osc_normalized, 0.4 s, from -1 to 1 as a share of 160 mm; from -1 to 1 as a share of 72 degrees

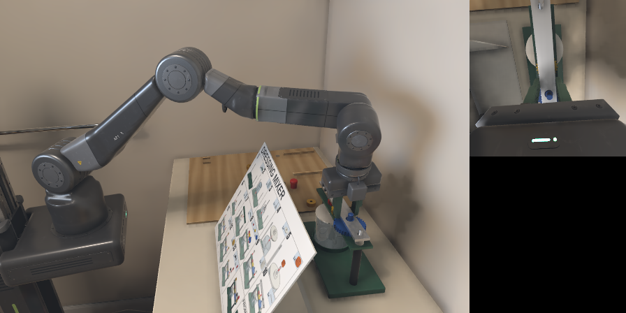R 707 -317 161, 10 19 -98, 99 -14 7, 31. Base. Camera 332 -893 632, 19 88 -44, 97 -23 -5

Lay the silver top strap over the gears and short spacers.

[0.009, -0.004, -0.009, -0.004, 0.000, 0.000, 0.23, 0.000, 0.000, 0.000]
